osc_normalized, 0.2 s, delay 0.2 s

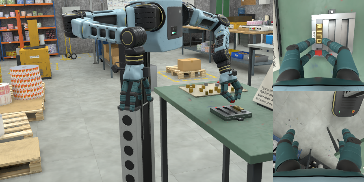R 151 -481 1071, 0 0 -100, 0 100 0, 112, tips 19 -66 131, 19 66 131, -19 66 131, -19 -66 131. L 365 152 933, 37 -23 -90, -73 -67 -13, 15, tips 19 16 131, 19 -16 131, -19 -16 131, -19 16 131. Base. Camera 627 -1361 1369, -46 85 -25, 88 46 -4

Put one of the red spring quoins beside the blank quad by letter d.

[0.000, 0.000, 0.000, 0.000, 0.000, 0.000, -1.00, 0.000, 0.000, 0.000, 0.000, 0.000, 0.000, 0.000, 0.000, 0.000, 0.000, 0.000, 0.000, 0.001, 0.002, -0.033, 0.001, 0.001, 0.014, 0.72, 0.000, 0.000, 0.000, 0.000, 0.000, 0.000, 0.000, 0.000, 0.000, 0.000, 0.000, 0.000, 0.000, 0.000, 0.000]
